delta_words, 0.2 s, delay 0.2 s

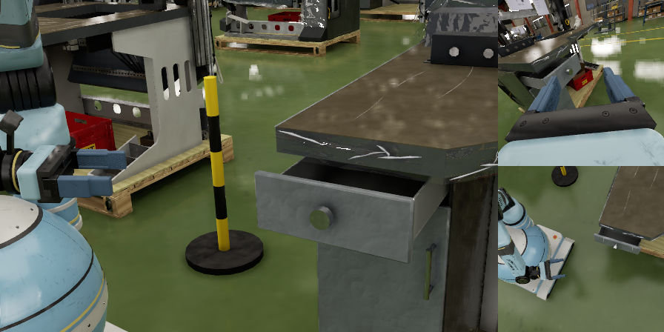R -226 315 807, 100 6 -4, -4 7 -100, 78. Camera 1273, -2 37 93, 100 6 0

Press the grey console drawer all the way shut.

R right 65 down 41 away 28 ccw 7 tipright 5 close 58
